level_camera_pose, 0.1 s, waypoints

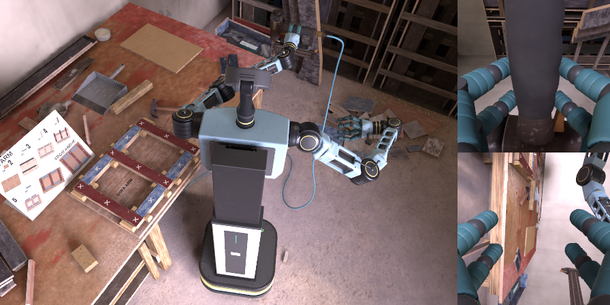R 488 1330 1093, -97 19 14, -19 -98 2, 64, tips 18 -40 131, 19 40 131, -19 40 131, -19 -40 131. L 298 1102 1503, 28 1 96, 0 100 -1, 32, tips 19 25 130, 19 -23 130, -19 -21 130, -19 25 130. Base. Camera 2382, -1 81 59, 100 1 0
R622833523403519514481402502064t500500500i500500500m500500500r500500500 L574776626528501596500600499032t500500500i500500500m500500500r500500500 B500500500

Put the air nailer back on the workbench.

R622832523403519514481402503065t500501500 L569778629528500596499600501018t500466484i500545472m500546466r500451466 B500500499
